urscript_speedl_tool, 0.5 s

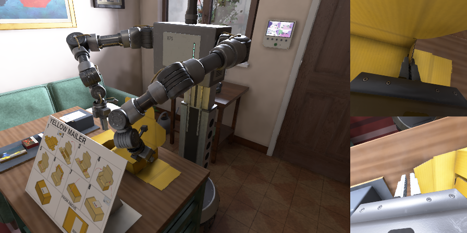R -361 590 982, 10 99 -8, 77 -12 -62, 10. L -88 596 741, 36 81 47, 80 0 -59, 3. Base. Camera 629, 2 46 89, 100 -4 0

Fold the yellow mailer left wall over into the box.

speedl(in_tool([0.000, 0.072, -0.014, -0.81, 0.00, 0.00]), a=5) # right
rq_move(159) # right
speedl(in_tool([-0.001, 0.001, 0.000, 0.00, 0.00, 0.00]), a=5) # left
rq_move(245) # left
set_base([0.000, 0.000, 0.000])
